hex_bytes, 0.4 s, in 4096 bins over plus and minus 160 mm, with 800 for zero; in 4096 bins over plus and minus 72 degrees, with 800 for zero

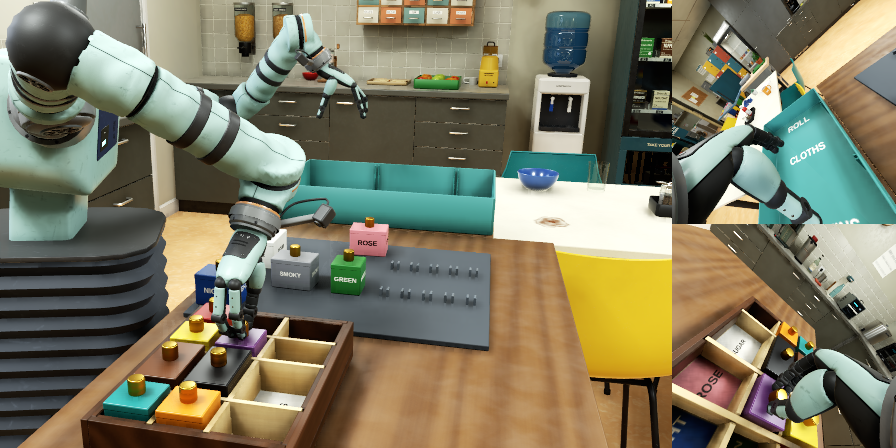R -109 356 758, 1 100 1, -45 2 -89, 11, tips 11 26 105, 19 49 106, 4 50 106. L 15 197 1542, 0 100 0, -99 0 -12, 81, tips 13 10 103, 18 -89 104, 3 -90 105. Base. Camera 438, 0 28 96, 100 -1 0

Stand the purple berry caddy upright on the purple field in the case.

8067FF78E800800800D4D7FD75982A80885B81A7FE860824800800800800800800000800800800800800800800800800800800800
